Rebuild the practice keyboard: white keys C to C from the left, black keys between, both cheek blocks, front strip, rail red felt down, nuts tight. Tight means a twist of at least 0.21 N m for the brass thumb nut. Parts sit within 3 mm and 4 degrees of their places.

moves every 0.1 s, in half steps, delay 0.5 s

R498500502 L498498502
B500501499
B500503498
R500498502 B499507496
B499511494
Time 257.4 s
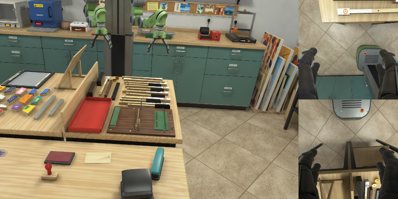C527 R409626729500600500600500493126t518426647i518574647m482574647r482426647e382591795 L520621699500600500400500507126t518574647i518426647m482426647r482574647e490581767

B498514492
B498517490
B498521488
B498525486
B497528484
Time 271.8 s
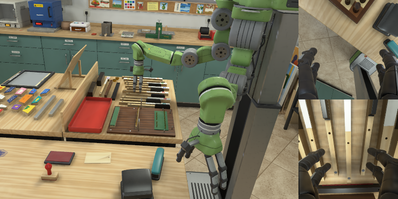C527 R487657608500600500497500400087t518444647i518547647m482547647r482453647e562599590 L542626387500600501443499582126t518574647i518426647m482426647r482574647e576584453

Rt500512500i500487500m500487500r500513500e501522502 L505498502
R503498503t500512500i500494500m500494500r500506500 L505496502
Rt500512500i500494500m500494500r500506500
R503498501t500512500
Rt500503499i500494498m500494498r500506498
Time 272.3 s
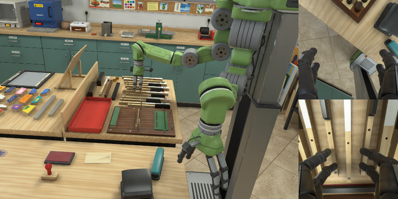C527 R487657608500600500497500400056t518459647i518530647m482530647r482470647e562599590 L542627387500600500443500582126t518574647i518426647m482426647r482574647e576584453

Rt500514495i500478491m500478491r500522491
Rt500504500i500499500m500499500r500501500
R500504500t500508498i500492497m500492497r500508497
R500514500t500513495i500486493m500485492r500515492
R500522500t500499501i500507502m500507502r500493502
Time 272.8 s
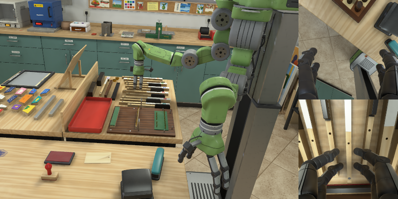C527 R487657608500600500497500400026t518476647i518518647m482518647r482482647e562601590 L543626387500600500443500582126t518574647i518426647m482426647r482574647e577584453

R503526501t500495503
R503520501
R503514501i500507502
R501506502t500504501i500497501m500497501r500504501
R503502501r500504500
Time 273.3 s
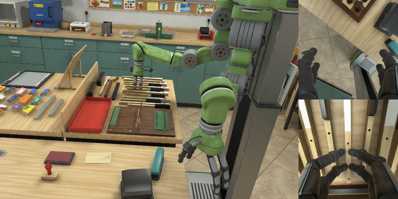C527 R487658608500600500497500400006t518486645i518508644m482508644r482492644e562601590 L543626387500600500443500582126t518574647i518426647m482426647r482574647e577584453

R503500501t500505500m500495500r500505500
Rt500502499i500499499m500499499r500501499
Rt500508497i500490496m500490496r500511496
Rt500514494i500481491m500481491r500519491
Rt500518491i500474487m500475487r500525487
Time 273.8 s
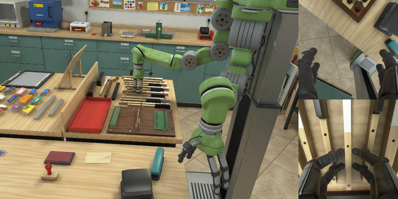C527 R487663608500600500497500400015t518485647i518515646m482516647r482484647e562603590 L543626387500600500443500582126t518574647i518426647m482426647r482574647e577584453

hold
Rm500476488
Rr500523489
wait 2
R501484497e500504500 Le500498500
R501466491
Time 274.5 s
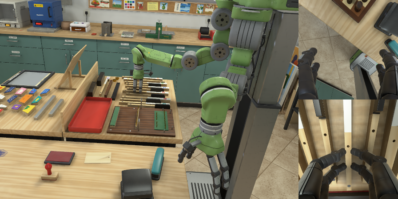C527 R487663608500600500497500400007t518489646i518512646m482512646r482489646e562603589 L543626387500600500443500582126t518574647i518426647m482426647r482574647e577584453

R501440470 Le500508500
R500420444
R497408411
R497412387
R498434374
R496458368
R496480370
